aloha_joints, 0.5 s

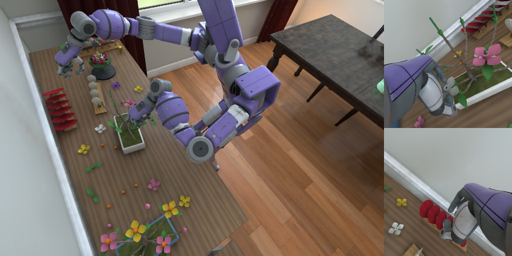R joints 124 37 -69 61 75 -71 8, 712 -235 294, 5 1 -100, 96 26 5, 9, tips 17 30 106, 17 65 108, 6 43 74, -10 40 66. L joints 103 24 -70 115 40 -103 78, 514 11 167, 1 1 -100, -100 -4 -1, 19, tips 17 -23 106, 17 -70 108, 7 -43 69, -10 -41 61. Torso joints 362. Base. Camera 594 555 923, -32 -46 -83, -90 43 11
[1.791, 0.422, -1.227, 2.012, 0.705, -1.800, 1.357, 0.20, 0.017, -0.023, 0.106, 0.017, -0.070, 0.108, 0.007, -0.043, 0.069, -0.010, -0.041, 0.061, 2.158, 0.640, -1.199, 1.065, 1.305, -1.241, 0.138, 0.10, 0.017, 0.030, 0.106, 0.017, 0.065, 0.108, 0.006, 0.043, 0.074, -0.010, 0.040, 0.066, 0.362, 0.000, 0.000, 0.000]

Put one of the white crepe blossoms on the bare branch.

[1.761, 0.416, -1.216, 1.987, 0.680, -1.760, 1.386, 0.17, 0.016, -0.024, 0.106, 0.017, -0.067, 0.107, 0.007, -0.043, 0.069, -0.010, -0.041, 0.062, 2.158, 0.639, -1.200, 1.065, 1.305, -1.241, 0.139, 0.10, 0.017, 0.030, 0.106, 0.017, 0.064, 0.108, 0.006, 0.043, 0.074, -0.010, 0.040, 0.065, 0.362, 0.000, 0.000, 0.000]
